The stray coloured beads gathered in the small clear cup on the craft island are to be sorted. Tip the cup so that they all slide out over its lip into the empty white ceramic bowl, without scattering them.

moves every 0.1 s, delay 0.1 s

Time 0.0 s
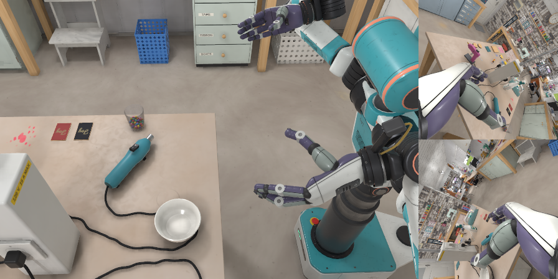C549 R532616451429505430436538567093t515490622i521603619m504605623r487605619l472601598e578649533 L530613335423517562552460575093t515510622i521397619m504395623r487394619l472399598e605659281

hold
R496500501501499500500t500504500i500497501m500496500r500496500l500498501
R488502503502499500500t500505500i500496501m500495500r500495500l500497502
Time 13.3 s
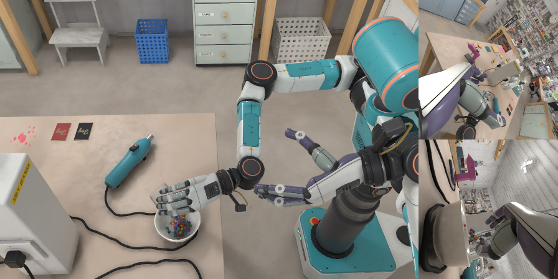C549 R475681352409541506469442425052t516512623i521579623m504578623r488577619l472573608e539660449 L529613335423517562552460575093t515510622i521397619m504395623r487394619l472399598e604659281

R502501499503500503500
R501500500502500502500
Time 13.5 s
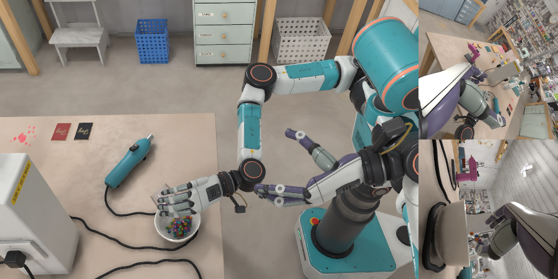C549 R476681351407536507472444422052t516512623i521579623m504578623r488577619l472573608e539663448 L530613335423517562552460575093t515510622i521397619m504395623r487394619l472399598e604660281

hold
hold
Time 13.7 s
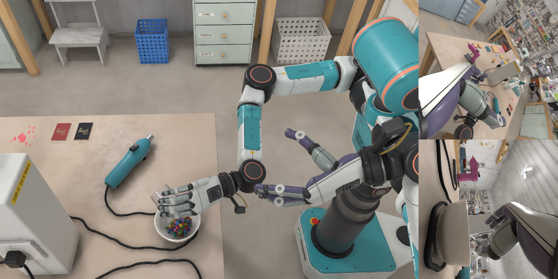C549 R476681351407535508472444422052t516512623i521579623m504578623r488577619l472573608e539663448 L530613335423517562552460575093t515510622i521397619m504395623r487394619l472399598e604660281

hold
hold
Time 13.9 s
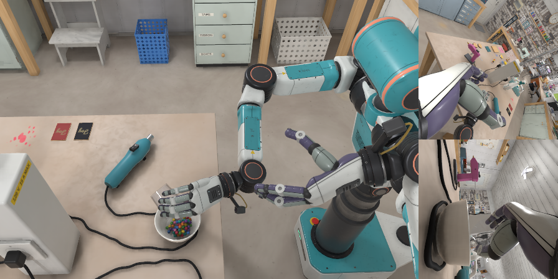C549 R476681351407535508473445421052t516512623i521579623m504578623r488577619l472573608e539663448 L530613335423517562552460575093t515510622i521397619m504395623r487394619l472399598e604660281

hold
hold
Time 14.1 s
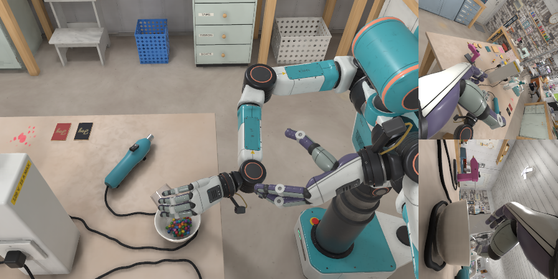C549 R476681351407535508473445421052t516512623i521579623m504578623r488577619l472573608e539663448 L530613335423517562552460575093t515510622i521397619m504395623r487394619l472399598e604660281

R499494502497500498500
R498487504493501496500
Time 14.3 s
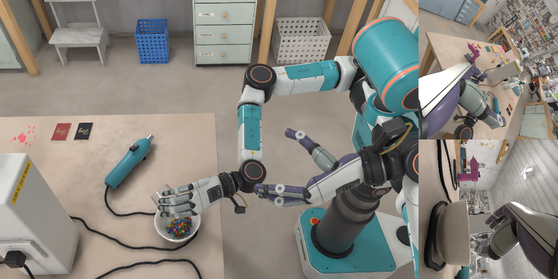C549 R476681351407535508472444422052t516512623i521579623m504578623r488577619l472573608e539663449 L530613335423517562552460575093t515510622i521397619m504395623r487394619l472399598e604660281

R495480512490502494500
R492477519487503492500
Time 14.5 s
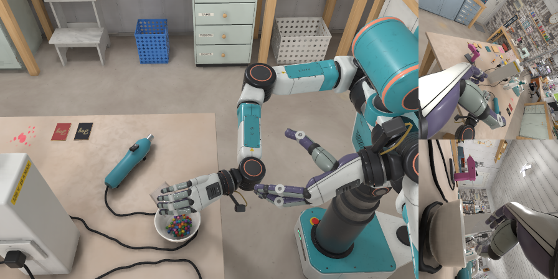C549 R475678352408539506469440426052t516512623i521579623m504578623r488577619l472573608e538662451 L530613335423517562552460575093t515510622i521397619m504395623r487394619l472399598e604660281

R489478525484503490500
R489482528484503490500
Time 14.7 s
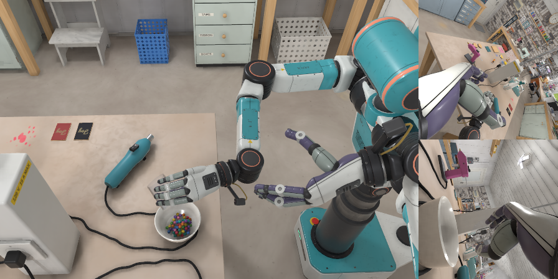C549 R474674356410544505465437431052t516512623i521579623m504578623r488577619l472573608e538662453 L530613335423517562552460575093t515510622i521397619m504395623r487394619l472399598e604660281

R487486531484503491500
R487489532484503491500e500503526
